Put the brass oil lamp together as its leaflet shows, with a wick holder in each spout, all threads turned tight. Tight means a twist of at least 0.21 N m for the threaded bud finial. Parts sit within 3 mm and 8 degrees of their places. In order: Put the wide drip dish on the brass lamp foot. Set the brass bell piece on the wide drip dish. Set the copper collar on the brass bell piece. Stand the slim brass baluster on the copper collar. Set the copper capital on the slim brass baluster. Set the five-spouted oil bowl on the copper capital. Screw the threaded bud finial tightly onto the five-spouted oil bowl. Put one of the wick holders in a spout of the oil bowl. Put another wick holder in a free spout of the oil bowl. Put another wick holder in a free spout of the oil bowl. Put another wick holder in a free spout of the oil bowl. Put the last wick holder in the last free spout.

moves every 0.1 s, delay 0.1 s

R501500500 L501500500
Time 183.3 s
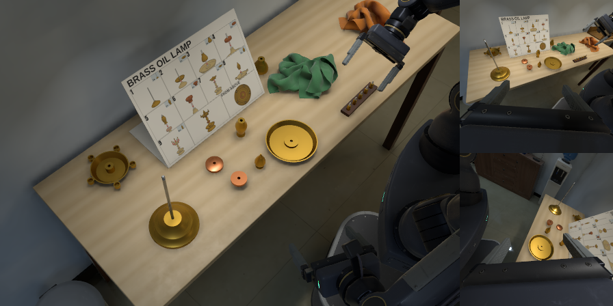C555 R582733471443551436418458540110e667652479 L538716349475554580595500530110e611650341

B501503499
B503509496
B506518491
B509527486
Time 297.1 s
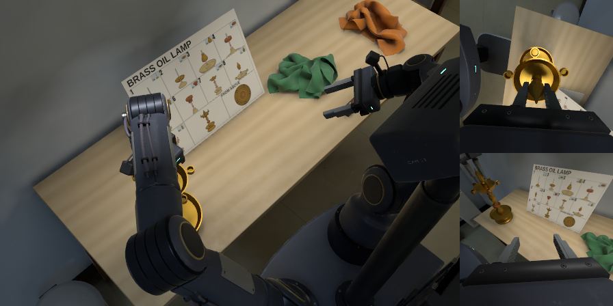C555 R554728445419557511514500599071e617653373 L456731394500600500425500566031e471659318

L501499498500555500500e490506496
L501499498500555500500
L501499498500554500500
L501499498500555500500
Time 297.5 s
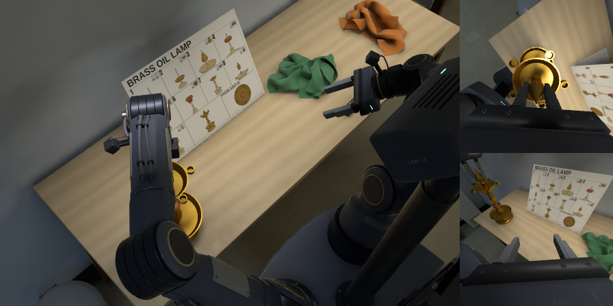C555 R554728445419557511514500599071e617653374 L456732394500600500494500600031e468661317

L501499498500554500500
L501499498500554501500
L501499498500555501500e488509497
L501499498500551500513
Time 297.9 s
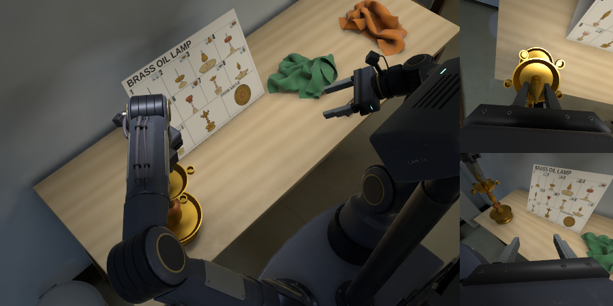C555 R554728445419557511514500599071e617653374 L456732394500600500560500580031e464663316

L501499498499532500500
L501499498499513500500
hold
hold
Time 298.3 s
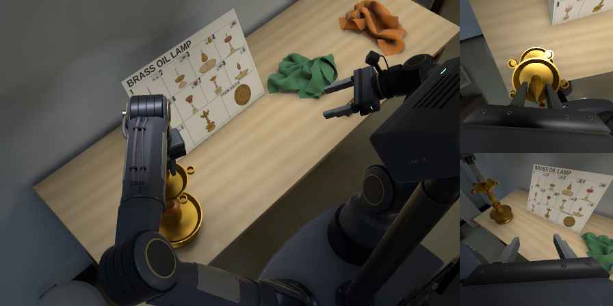C555 R554728445419557511514500599071e617653374 L456732394500600500590500543043e461666316

hold
hold
L501499499
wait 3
L500500499500495500500
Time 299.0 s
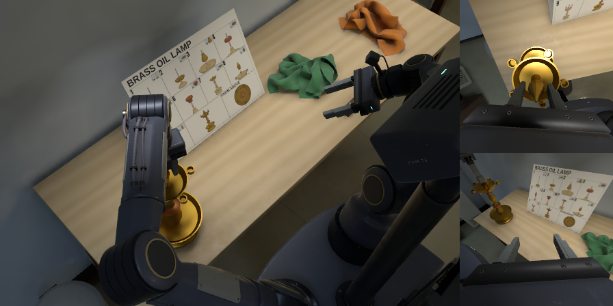C555 R554728445419557511514500599071e617653374 L456731393500600500590500543044e461666316

L500500499501487500500
L501500499501471500500
L501499499500456500500
L501499500500449500500
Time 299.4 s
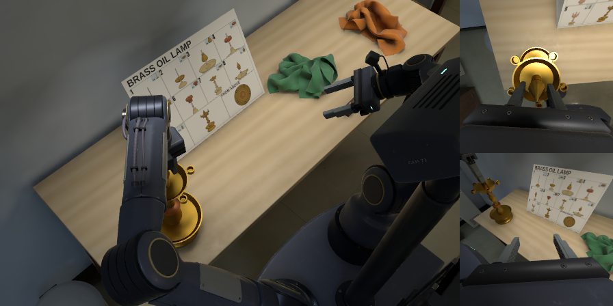C555 R554728445419557511514500599071e617653374 L456732393500600500578500562044e462665316

L501499500500448500500
L501500499500449500500
L500499499500449500500
L500499499500449500500
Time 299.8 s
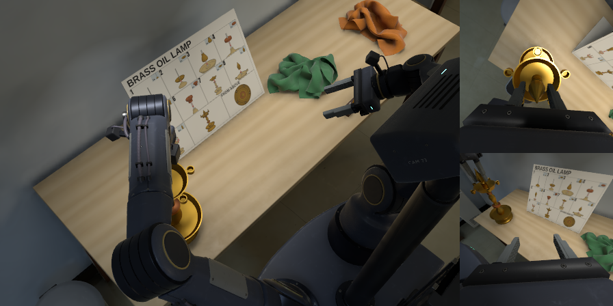C555 R554728445419557511514500599071e617653374 L456732394500600500513500599044e467662317

L501499499500448500500
L501499499500448501500
L500499499500449501500
L500500499501448500500
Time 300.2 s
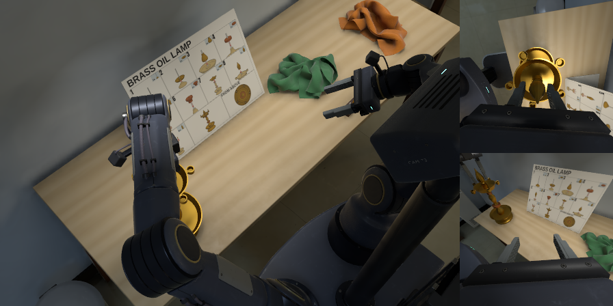C555 R554728445419557511514500599071e617653374 L456732393500600500440500580044e470659318

L501500499501447500500
L501499499500448500500e504498502
L501499499500448500500
L500499499500449500500
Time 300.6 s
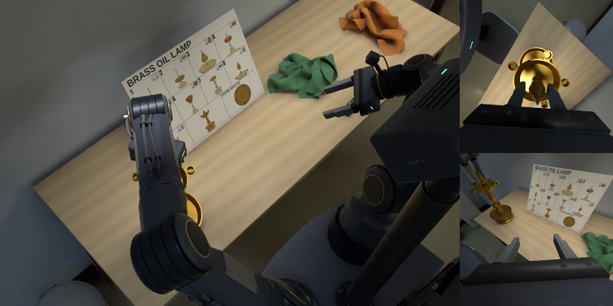C555 R554728445419557511514500599071e617653374 L456732393499600500401499515044e473658318

L501499499501448500500
L500499500501448500500
L500500499500447500500
L501500499500448500500
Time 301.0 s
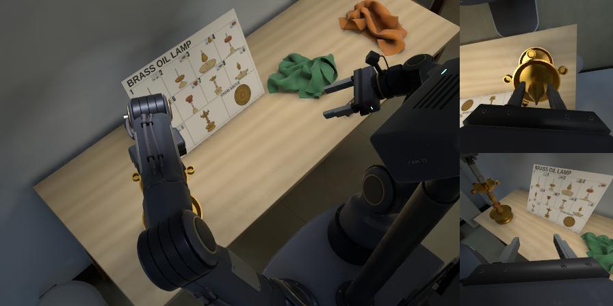C555 R554728445419557511514500599071e617653374 L456731393499600500419499442044e476656319

L501500499501448500500
L501499499501447500500
L500499499500448500500
L500499500500449500500
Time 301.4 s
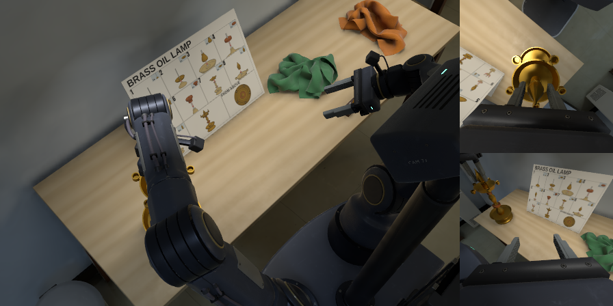C555 R554728445419557511514500599071e617653374 L456732393499600500484500401044e479655320

L501499500501448500500
L501499499501448500500
L500500499501451500460
L500500499500470500460
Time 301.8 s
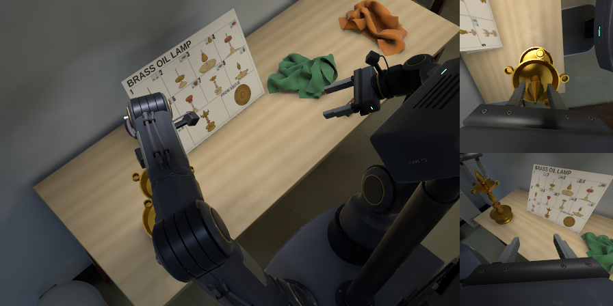C555 R554728445419557511514500599071e617653374 L456732394499600500557500418044e481654322

L500499499500489500460
hold
L501499499500500500460
L502500498500500500469
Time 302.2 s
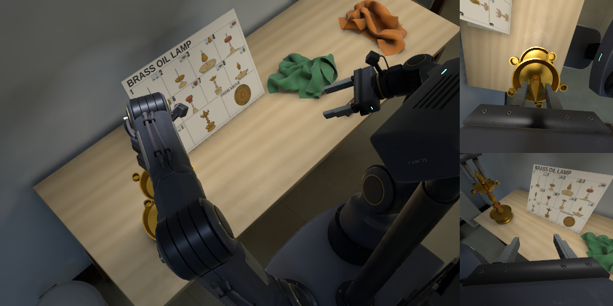C555 R554728445419557511514500599071e617653374 L456732394499600500577501436031e482654322

hold
hold
hold
L502500498500523500500e494502498
L502500498499545500500
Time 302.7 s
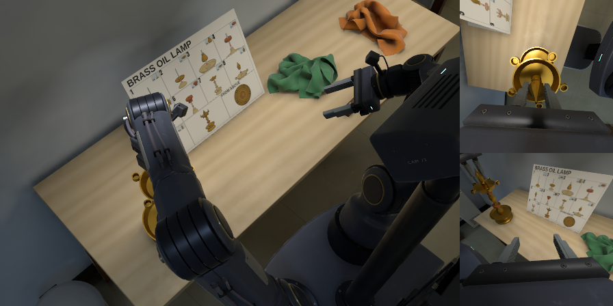C555 R554728445419557511514500599071e617653374 L456732394499600500575501434031e482654322

L502500498499553500500
L502499498499554500500
L502499498499553500500
L502499498499554500500
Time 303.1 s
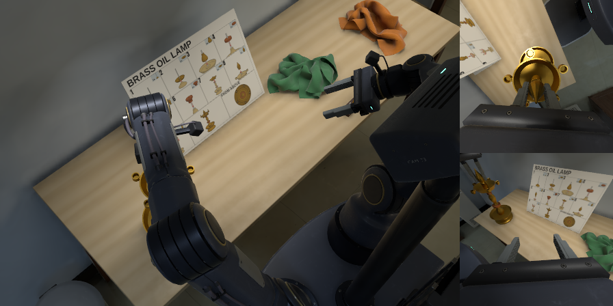C555 R554728445419557511514500599071e617653374 L456732394499600500507501400031e479655321

L502499498499554500500
L502499498499555500500
L502499498499554500500
L502499497499553501500
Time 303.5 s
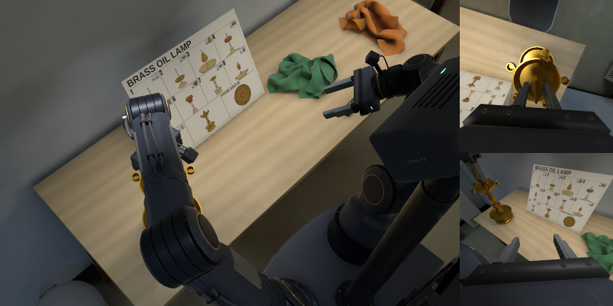C555 R554728445419557511514500599071e617653374 L456732394500600501434500425031e477656320

L502499497499553501500
L502499497499555501500
L502499497499555501500e491506498
L501499497499553501500
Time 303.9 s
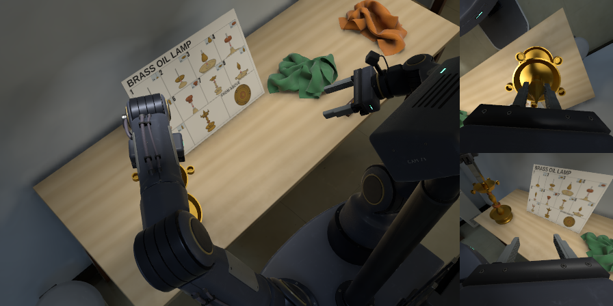C555 R554728445419557511514500599071e617653374 L456732394500600501401500484031e474657319

L501499497499554501500
L501499497499555501500
L501499497499554501500
L501499497499554501500
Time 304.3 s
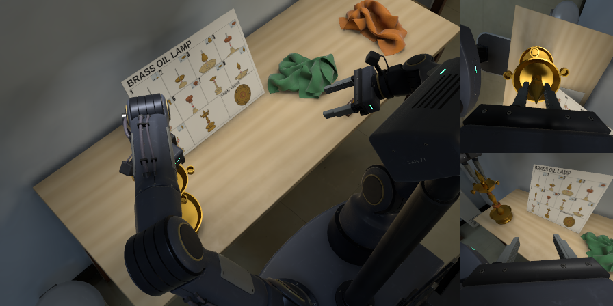C555 R554728445419557511514500599071e617654373 L456732394500600500425500567031e471659318

L501499497500554501500
L501499498500554501500
L501499498500554501500
L501499498500554501500
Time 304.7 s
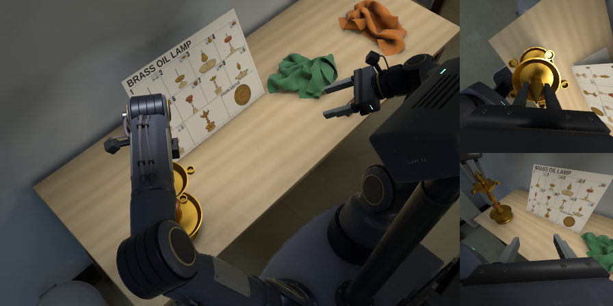C555 R554728445419557511514500599071e617653373 L456732394500600500495500600031e468661317

L501499498500553500500e489507497
L501499498500554500500
L501499498500555500500
L501499498499551500513
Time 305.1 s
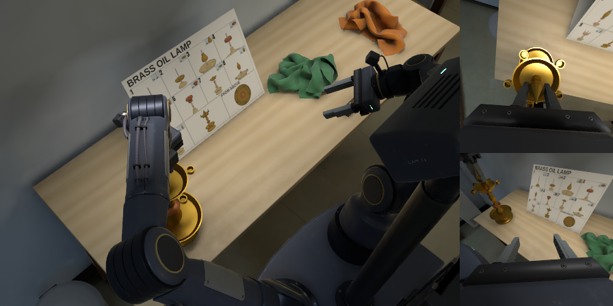C555 R554728445419557511514500599071e617653374 L456732394500600500567500574031e464664316

L501499498499533500500
L501499498500512500500
hold
hold
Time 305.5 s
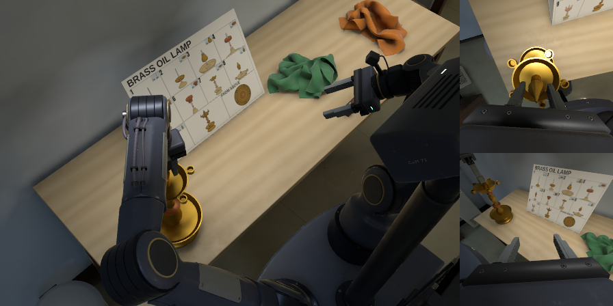C555 R554728445419557511514500599071e617653374 L456732393500600500590500543044e461666316

hold
hold
hold
L501499499500495500500
L501500499500487500500
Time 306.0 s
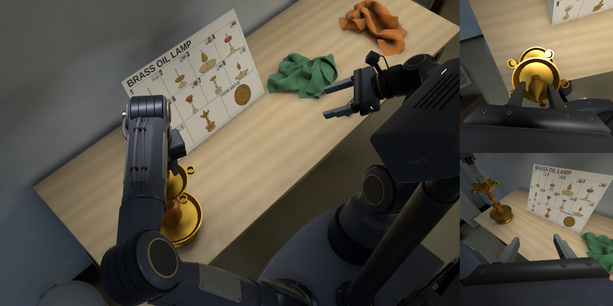C555 R554728445419557511514500599071e617653374 L456732393500600500590500543044e461666316

L501500499500471500500
L500500499500456500500
L500499500500449501500
L501499500500449501500
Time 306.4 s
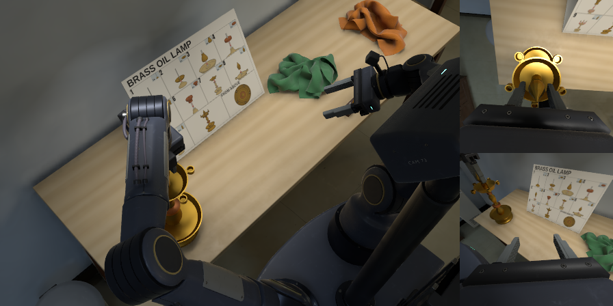C555 R554728445419557511514500599071e617653374 L456732393500600500565500576044e464664316

L501499499501448500500e507495501
L501499499501449500500
L500499499500448500500
L501499499500448500500
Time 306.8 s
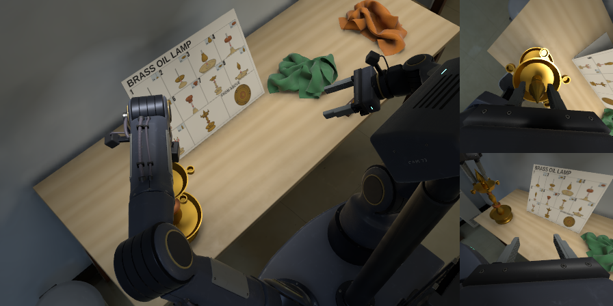C555 R554728445419557511514500599071e617653374 L456732393499600500495500600044e467661317

L500499499500448500500
L501499499500448500500
L501500500500448500500
L501500499501448500500
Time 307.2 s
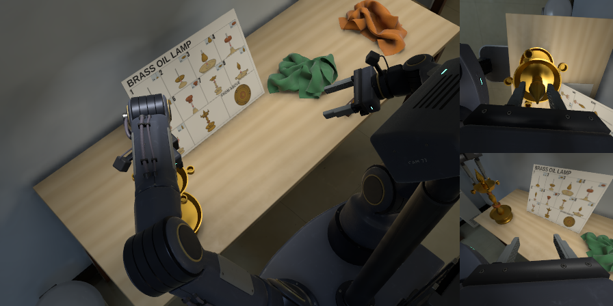C555 R554728445419557511514500599071e617653374 L456732393500600500426500568044e471659318

L500499499501449500500
L500499499500449500500
L501499499500448500500
L501499499500449500500
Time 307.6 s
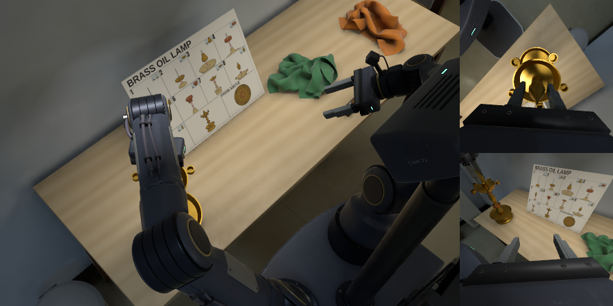C555 R554728445419557511514500599071e617653374 L456732393500600500400500496044e474657319

L501499499500449500500
L500500500500448500500
L500500499501448500500e503499501
L500499499501449500500
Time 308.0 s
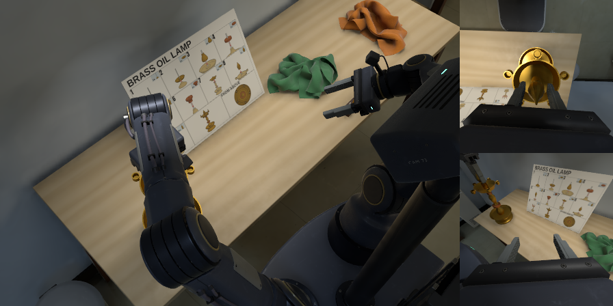C555 R554728445419557511514500599071e617653374 L456732393500600500424499434044e477656320

L501499499500449500500
L501499500500448500500
L500500499500449500500
L500499499501448500500
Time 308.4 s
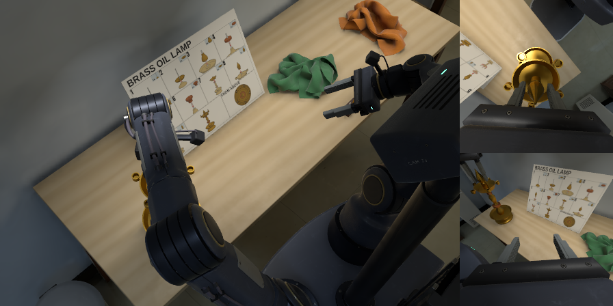C555 R554728445419557511514500599071e617653374 L456732394500600500502500400044e479655321

L501499499501448500500
L501499499500452500460
L500500499500469500460
L500500499500489500460
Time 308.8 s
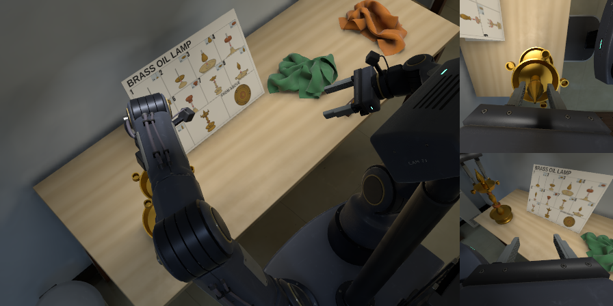C555 R554728445419557511514500599071e617653374 L456732393500600500570500428044e481654322

L500499499500498500464
hold
hold
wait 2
L501499498500523500500
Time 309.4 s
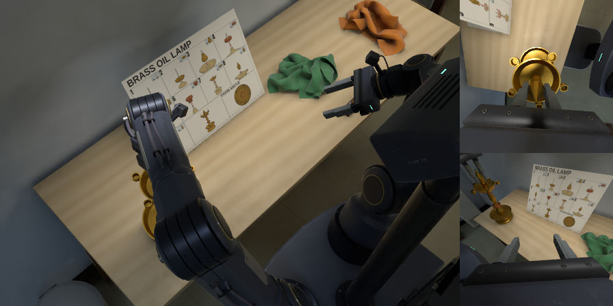C555 R554728445419557511514500599071e617653374 L456732394500600500577500436031e481654322

L501499498500546500500
L501499498500556500500
L501499498499557500500
L501499498499556500500
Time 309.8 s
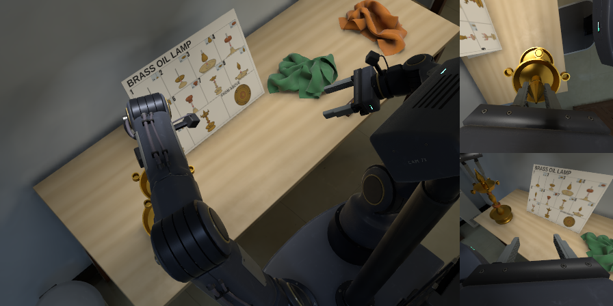C555 R554728445419557511514500599071e617653374 L456732394500600500533500406031e480654321

L501499498500555501500
L501499498499556501500e491504496
L501499498499557500500
L501499498499557500500
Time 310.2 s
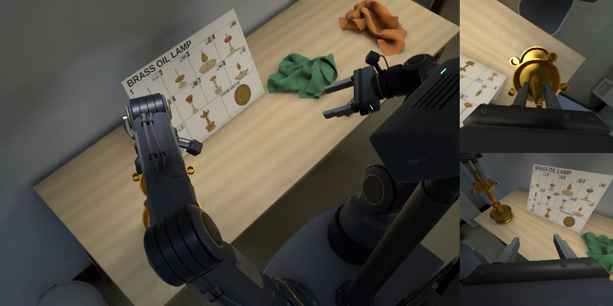C555 R554728445419557511514500599071e617653374 L456732394500600501454500411031e477656320

L501499498499556500500
L501499498499557501500
L501499498499556501500
L501499498499556501500
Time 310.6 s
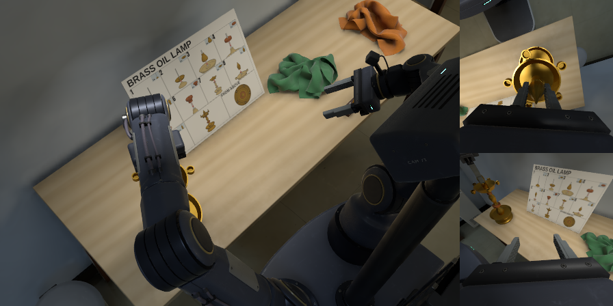C555 R554728445419557511514500599071e617653374 L456732394500600501403500474031e474657319

L501499498499556501500
L501499498499556501500
L501499498500556501500
L501499498500557501500
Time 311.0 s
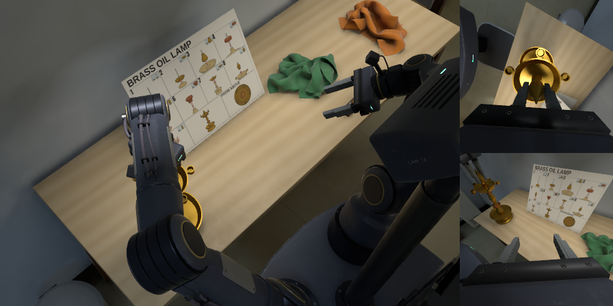C555 R554728445419557511514500599071e617653374 L456732394500600500415500552031e471659318

L501499498500557501500
L501499498500556501500e490506496
L501499498500556501500
L501499498500556501500
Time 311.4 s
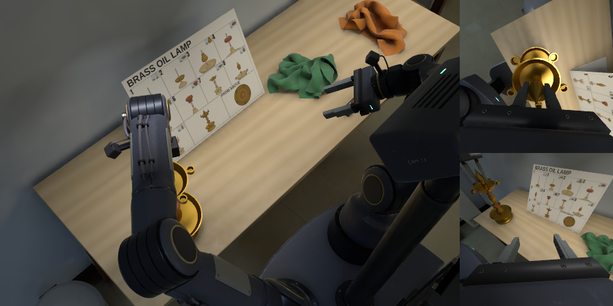C555 R554728445419557511514500599071e617653373 L456732394500600500482500598031e468661317

L501499498500556500500
L501499498500548500500
L501499498500542500500
L501498498500534500500
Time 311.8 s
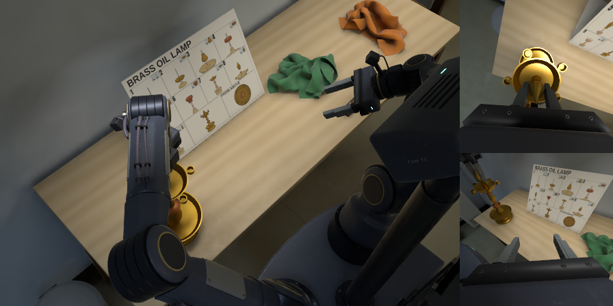C555 R554728445419557511514500599071e617653374 L456732394500600500550500587031e464663316

L501498498500529500500
L501498498500524500500
L501498498500520500500
L501498498500512500500
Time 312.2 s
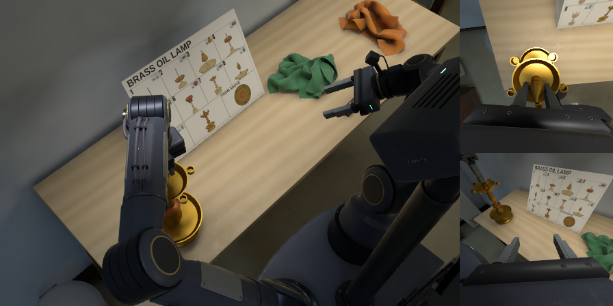C555 R554728445419557511514500599071e617653374 L456732394500600500585500552031e462665316

hold
hold
L501499499500500500500
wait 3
L501499499500500500529
hold
hold
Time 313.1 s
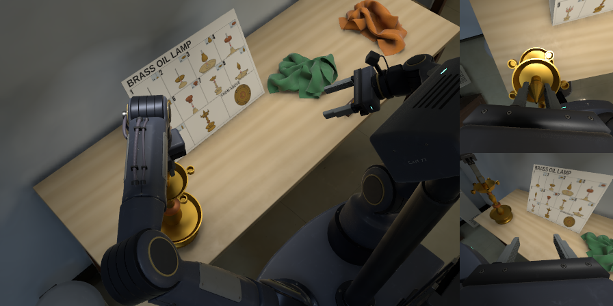C555 R554728445419557511514500599071e617653374 L456732394500600500590500545031e462665316

hold
hold
hold
L500499499500499500500
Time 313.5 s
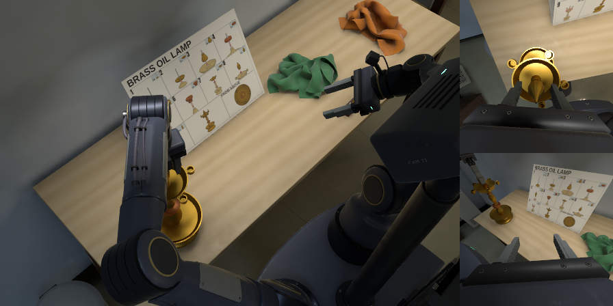C555 R554728445419557511514500599071e617653374 L456732394500600500590500545060e462665316

L500497498500482500500
L501494498500460500500
L502492499500446500500
L501492499500443500500
